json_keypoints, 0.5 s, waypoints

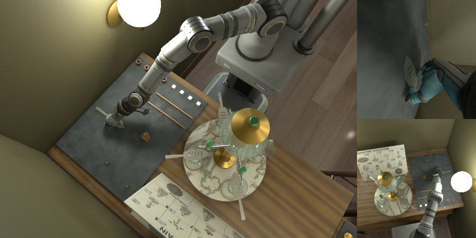R 609 -323 11, 1 -59 -81, 100 2 0, 21, tips 13 15 91, 14 59 92, 5 37 55. Base. Camera 735 137 1044, -27 -21 -94, -60 80 0
{"arm": {"points": [607.3, -252.9, 108.2, 588.5, -323.8, 11.1, 629.0, -322.9, 11.0], "thumb": [13.2, 14.8, 91.0], "index": [13.9, 59.0, 92.0], "middle": [5.1, 36.8, 54.6]}, "base": [0.0, 0.0, 0.000]}

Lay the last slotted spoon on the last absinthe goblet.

{"arm": {"points": [607.5, -252.7, 145.8, 590.7, -323.6, 48.7, 627.4, -322.7, 48.6], "thumb": [13.0, 16.5, 89.7], "index": [14.9, 54.0, 91.0], "middle": [5.1, 36.8, 55.6]}, "base": [0.1, 0.0, 0.000]}
